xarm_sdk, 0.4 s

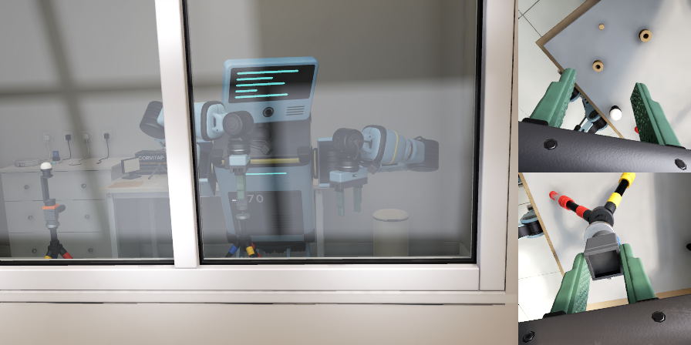R 479 -26 300, 0 0 -100, 100 1 0, 30. L 432 287 235, 0 0 -100, 68 -74 0, 56. Base. Camera 2051 221 643, -98 -12 -17, -11 99 -4
right.set_servo_cartesian([479.4, -25.9, 299.7, -179.7, 0.1, 90.8])
right.set_gripper_position(232)
left.set_servo_cartesian([432.2, 286.8, 235.2, -179.8, 0.1, 42.6])
left.set_gripper_position(430)
base.move(0.0, 0.0, 0.0)

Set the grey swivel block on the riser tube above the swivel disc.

right.set_servo_cartesian([474.1, -26.9, 283.1, -179.5, 0.1, 90.5])
right.set_gripper_position(0)
left.set_servo_cartesian([431.9, 286.6, 235.3, -179.8, 0.1, 42.6])
